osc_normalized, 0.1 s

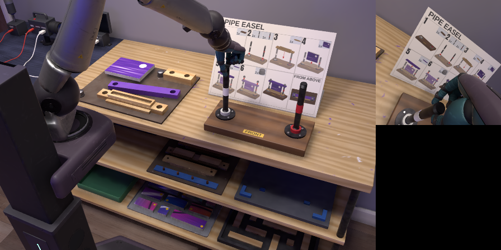R 506 -296 212, 0 0 -100, 98 -20 0, 6, tips 9 31 125, 21 59 126, 6 45 69, -10 42 62, -22 40 56. Base. Camera -499 -653 847, 69 35 -63, 42 -91 -4

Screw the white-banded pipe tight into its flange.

[0.000, 0.000, 0.000, 0.000, 0.000, 0.000, 1.00, 0.000, 0.000, 0.000, 0.000, 0.000, 0.000, 0.000, 0.000, 0.000, 0.000, 0.000, 0.000, 0.000, 0.000, 0.000, 0.000, 0.000, 0.000]
